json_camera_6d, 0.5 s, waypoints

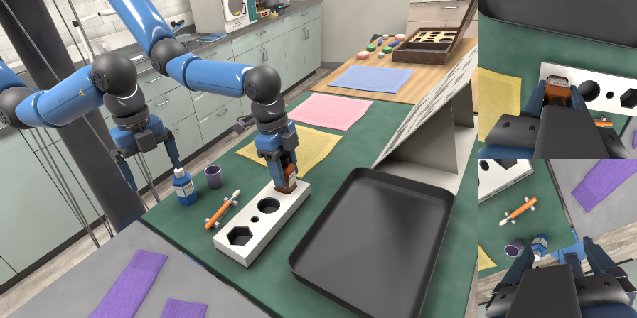R -186 31 632, 15 82 56, -79 44 -43, 94. L 111 38 677, 29 85 45, -63 52 -58, 44. Base. Camera 507, -15 -82 -56
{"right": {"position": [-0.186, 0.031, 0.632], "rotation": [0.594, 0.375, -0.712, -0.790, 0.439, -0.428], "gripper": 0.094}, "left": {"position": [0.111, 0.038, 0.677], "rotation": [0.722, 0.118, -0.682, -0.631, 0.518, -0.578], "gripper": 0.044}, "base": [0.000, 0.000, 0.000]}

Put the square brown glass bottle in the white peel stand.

{"right": {"position": [-0.187, 0.030, 0.632], "rotation": [0.593, 0.374, -0.713, -0.790, 0.439, -0.428], "gripper": 0.094}, "left": {"position": [0.113, 0.046, 0.683], "rotation": [0.721, 0.116, -0.683, -0.631, 0.518, -0.578], "gripper": 0.034}, "base": [0.000, 0.000, 0.000]}
